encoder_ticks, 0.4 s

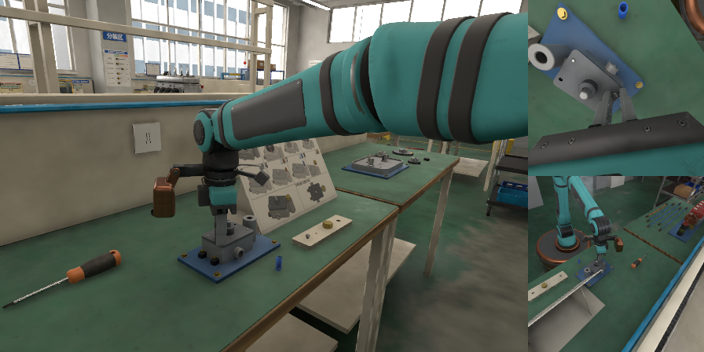R joints 22 9 96 0 74 -71, 699 -253 71, 0 0 -100, -76 65 0, 15. Camera 289 212 390, 53 -80 -28, -83 -56 4
2293,2155,3139,2046,2893,1239,15

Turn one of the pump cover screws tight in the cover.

2294,2155,3139,2047,2894,1252,0
